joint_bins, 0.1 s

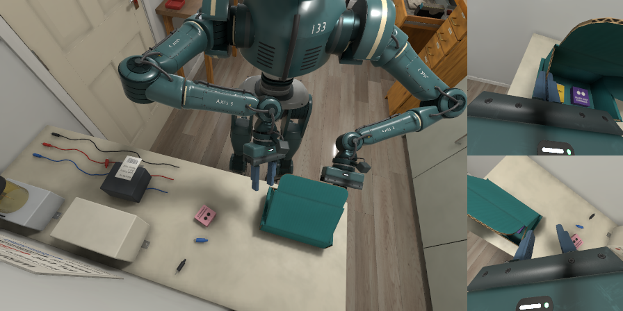R joints 95 26 -105 122 48 -79 65, 457 -38 200, 62 7 -78, 51 -79 34, 44. L joints 43 59 -81 125 -13 -58 89, 477 194 114, 88 -13 -46, -13 -99 2, 2. Torso joints 484. Base. Camera 713 -93 764, -51 -6 -86, -11 99 0

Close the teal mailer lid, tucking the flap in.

135 122 132 110 157 130 87 102 128 128 128 128 128 128 128 0 128 128 128 128
